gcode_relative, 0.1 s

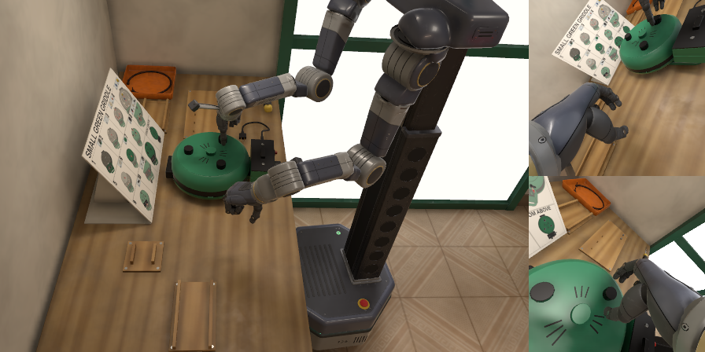R 470 -87 136, 0 0 -100, -9 -100 0, 60, tips 14 9 124, 24 84 126, 6 84 125, -10 41 63, -22 40 57. L 456 279 163, 0 0 -100, -72 70 0, 41, tips 15 -19 125, 24 -74 125, 6 -75 125, -10 -40 66, -21 -39 59. Base. Camera 612 1087 1092, -17 -70 -69, -98 17 8

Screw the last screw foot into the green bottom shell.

T1 G91 G1 X-0.5 Y-2.6 Z12.0 A0.0 B0.0 C1.2 S60.6
T2 G91 G1 X0.0 Y0.0 Z0.0 A0.0 B0.0 C0.0 S41.1
